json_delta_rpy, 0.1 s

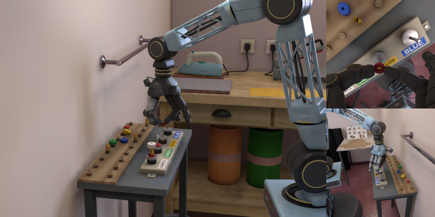R 520 -268 87, 0 0 -100, -77 -64 0, 16, tips 0 -23 158, 30 94 177, 0 16 160, -30 94 177. Camera 495 1294 607, 2 -96 -28, -100 -2 0

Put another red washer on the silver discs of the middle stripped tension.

{"arm": {"position": {"x": 0.7, "y": -0.4, "z": -1.0}, "grip": 0.01}}
